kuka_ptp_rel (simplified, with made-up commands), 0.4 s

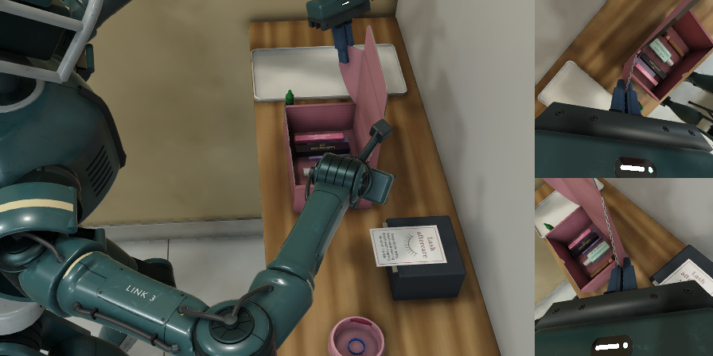R joints 102 45 -102 102 -86 40 6, 555 -83 136, 44 56 -71, 79 -62 0, 1. L joints 101 38 -90 69 -73 82 -35, 595 196 168, 15 -33 -93, -92 -40 0, 2. Torso joints 344. Base. Camera 239 -797 1007, 13 65 -75, 98 -20 0

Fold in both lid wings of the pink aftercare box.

R: PTP_REL {A1 3.48, A2 -3.19, A3 -3.22, A4 7.67, A5 -22.61, A6 5.08, A7 36.98}
R: GRIP(3.1)
L: PTP_REL {A1 1.85, A2 2.82, A3 -1.93, A4 9.33, A5 -4.43, A6 -4.07, A7 21.57}
L: GRIP(3.2)
